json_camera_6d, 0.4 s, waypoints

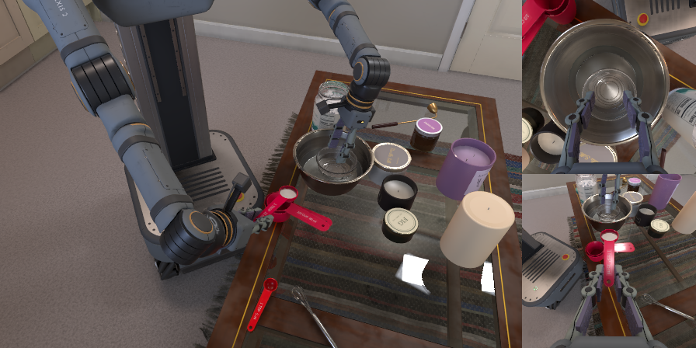R -2 89 799, 47 -3 88, 80 44 -42, 16. L 202 -64 1044, -20 71 67, -22 -70 68, 49. Camera 1249, 0 -69 -72
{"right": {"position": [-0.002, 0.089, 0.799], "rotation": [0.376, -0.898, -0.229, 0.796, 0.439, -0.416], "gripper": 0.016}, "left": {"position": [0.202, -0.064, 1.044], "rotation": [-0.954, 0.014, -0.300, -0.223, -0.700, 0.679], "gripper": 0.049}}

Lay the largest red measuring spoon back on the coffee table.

{"right": {"position": [-0.002, 0.089, 0.799], "rotation": [0.376, -0.898, -0.230, 0.797, 0.440, -0.414], "gripper": 0.008}, "left": {"position": [0.202, -0.092, 1.014], "rotation": [-0.954, 0.014, -0.300, -0.224, -0.700, 0.679], "gripper": 0.049}}
